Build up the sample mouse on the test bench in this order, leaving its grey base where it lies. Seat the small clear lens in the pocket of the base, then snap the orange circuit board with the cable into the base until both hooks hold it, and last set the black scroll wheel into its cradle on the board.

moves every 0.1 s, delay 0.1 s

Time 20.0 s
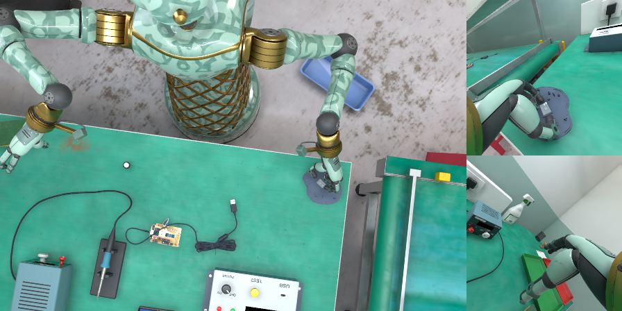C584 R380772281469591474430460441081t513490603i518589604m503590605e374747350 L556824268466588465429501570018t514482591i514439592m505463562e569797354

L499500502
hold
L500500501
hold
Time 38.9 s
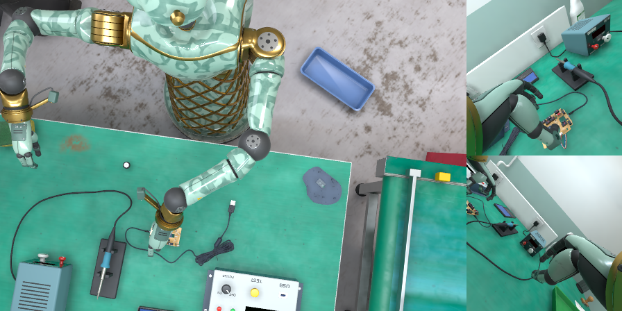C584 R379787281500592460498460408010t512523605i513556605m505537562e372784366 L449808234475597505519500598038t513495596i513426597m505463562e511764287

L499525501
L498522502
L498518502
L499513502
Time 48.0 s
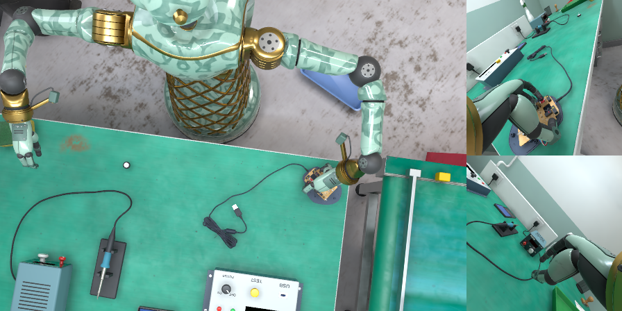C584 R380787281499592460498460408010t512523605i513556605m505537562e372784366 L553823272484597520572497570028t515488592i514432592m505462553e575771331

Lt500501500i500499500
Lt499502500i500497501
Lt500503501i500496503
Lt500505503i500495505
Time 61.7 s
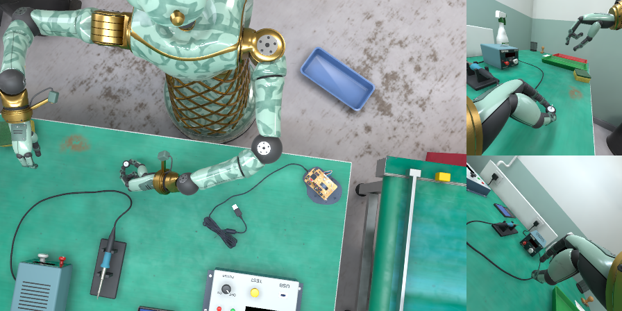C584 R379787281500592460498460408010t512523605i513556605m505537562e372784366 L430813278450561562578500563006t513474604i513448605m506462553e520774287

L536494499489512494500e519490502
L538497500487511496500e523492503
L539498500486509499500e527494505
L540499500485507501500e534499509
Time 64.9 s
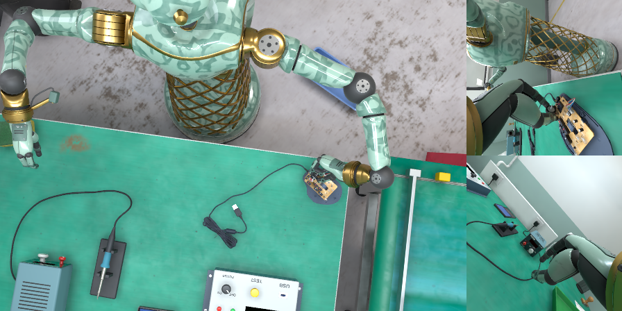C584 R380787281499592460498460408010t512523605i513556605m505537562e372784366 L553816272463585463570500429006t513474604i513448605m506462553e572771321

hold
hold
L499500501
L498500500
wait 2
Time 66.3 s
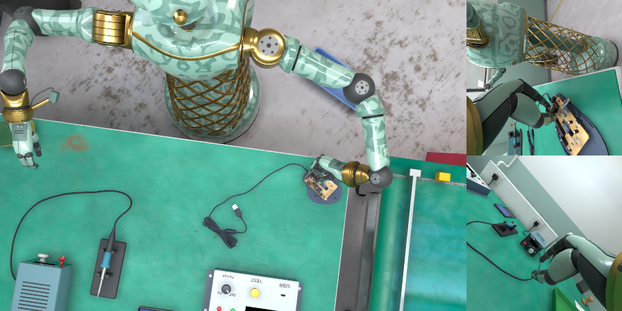C584 R380787281499592460498460408010t512523605i513556605m505537562e372784366 L553819272461584463570500428006t513474604i513448605m506462553e572772321

hold
hold
Lt500496499i501504499
Lt499500500i500501500
Lt500502500i500498500
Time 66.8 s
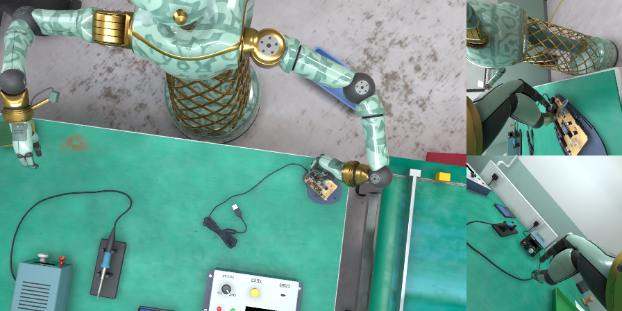C584 R380787281499592460498460408010t512523605i513556605m505537562e372784366 L553819273461584463570500428006t513474605i513447605m506462553e572772321

Lt500503500i500497500
Lt501503500i500496500
hold
Lt500502500m500501504
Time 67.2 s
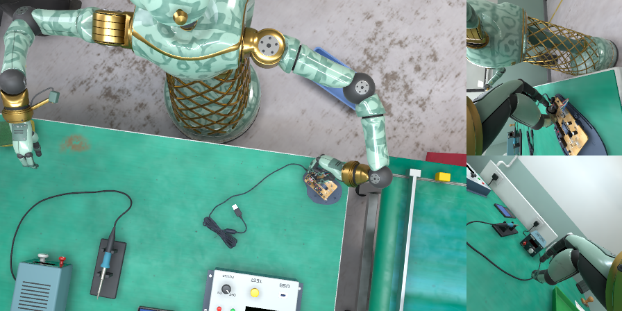C584 R380787281499592460498460408010t512523605i513556605m505537562e372784366 L553819272461584463570500428011t513477605i513444606m505462553e572772321

Lm500500505
Lm500500505
L500499501m500500505
L500496501m500501504
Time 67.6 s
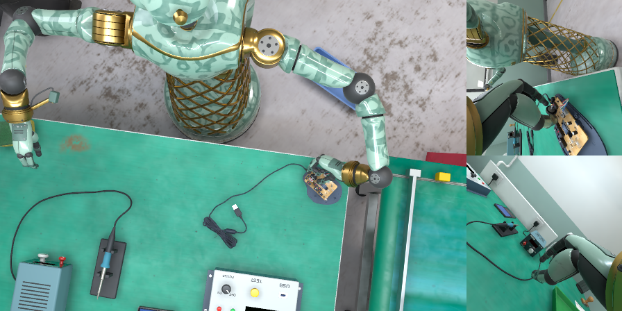C584 R380787281499592460498460408010t512523605i513556605m505537562e372784366 L553819272461584463570500428013t513478605i513442606m506463558e572772321

L499493501m500501503
L499488501m500500502
L500483501m500500502
L500481501
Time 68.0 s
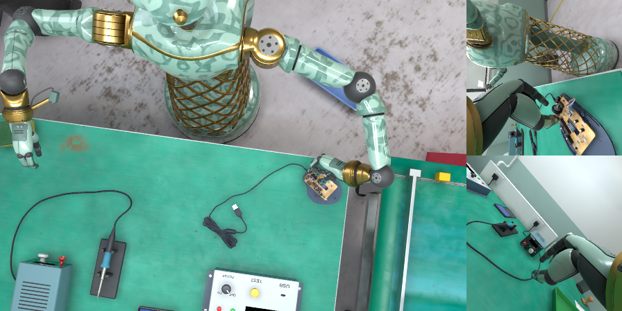C584 R380787281499592460498460408010t512523605i513556605m505537562e372784366 L553815272461584463570500428013t513479605i513442606m506464561e572771321

L499481501
L499486501
L499494501
hold
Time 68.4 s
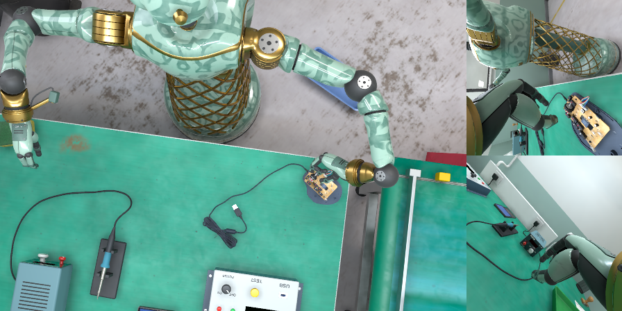C584 R380787281499592460498460408010t512523605i513556605m505537562e372784366 L553808272461584463570500428013t513479605i513442606m506464562e572769322

hold
hold
hold
hold
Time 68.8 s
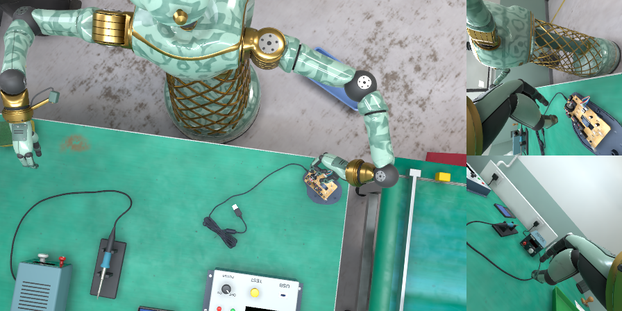C584 R380787281499592460498460408010t512523605i513556605m505537562e372784366 L553808272461584463570500428013t513479605i513442606m506464562e572769322

L497492507t500503500i500498500
L494484512t500511500i500490500
L494481515
L494481515
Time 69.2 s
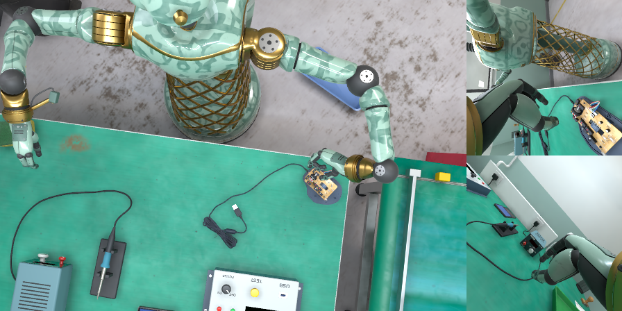C584 R380787281499592460498460408010t512523605i513556605m505537562e372784366 L552804276461584463570500428021t513484605i513437606m506464562e573769325

L494483512
L495487509
L497493506
hold
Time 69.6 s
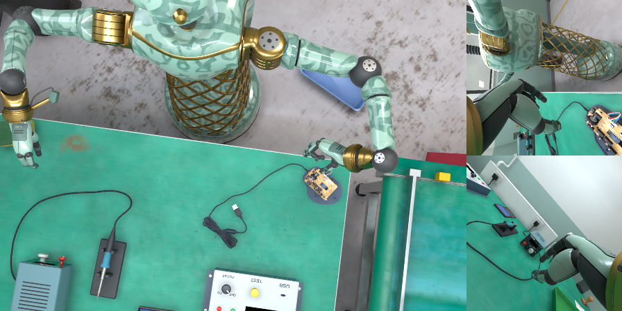C584 R380787281499592460498460408010t512523605i513556605m505537562e372784366 L549797280462584463570500428028t513489605i513432606m506464562e575768329

hold
hold
hold
hold
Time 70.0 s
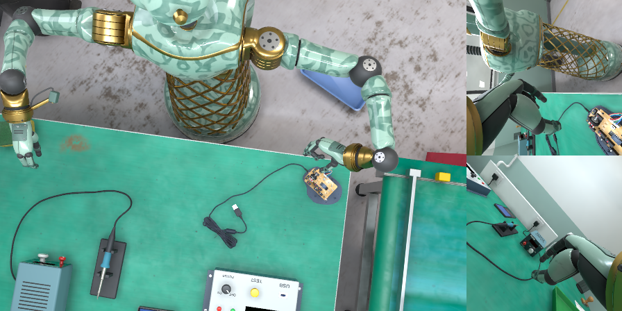C584 R380787281499592460498460408010t512523605i513556605m505537562e372784366 L549797280461584463570500428028t513489605i513432606m506464562e575768330

hold
hold
hold
hold
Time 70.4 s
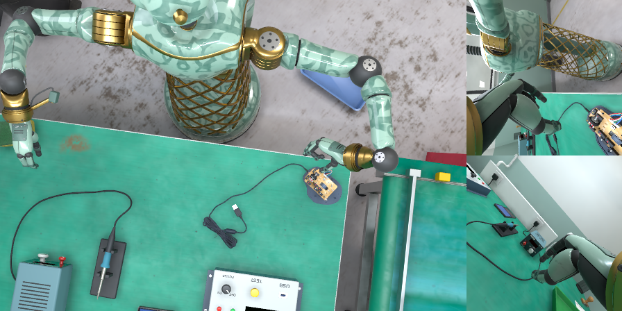C584 R380787281499592460498460408010t512523605i513556605m505537562e372784366 L549797280461584463570500428028t513489605i513432606m506464562e575768330

done
